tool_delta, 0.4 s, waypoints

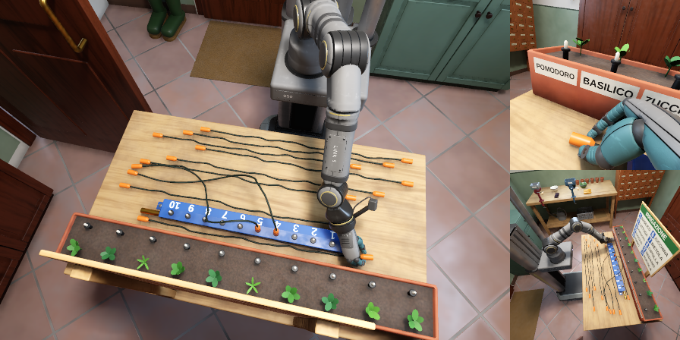R 249 880 145, 56 82 -12, -21 0 -98, 4, tips 13 28 104, 13 52 106, 5 37 62. Base. Camera 892, -4 91 42, 100 4 0

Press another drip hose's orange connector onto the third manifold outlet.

R511500461500500500496t502511496i502488496m500500497 B500500500
